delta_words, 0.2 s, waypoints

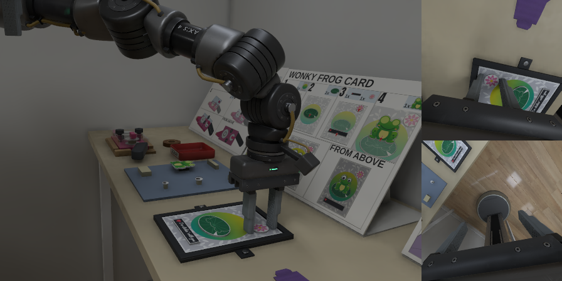R -288 -22 465, 0 100 0, -16 0 -99, 110. L 97 287 566, 0 100 0, -91 0 -41, 36. Base. Camera 306, 1 24 97, 100 -4 0

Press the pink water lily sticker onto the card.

R right 0 L up 4 tipaway 0 B500500500
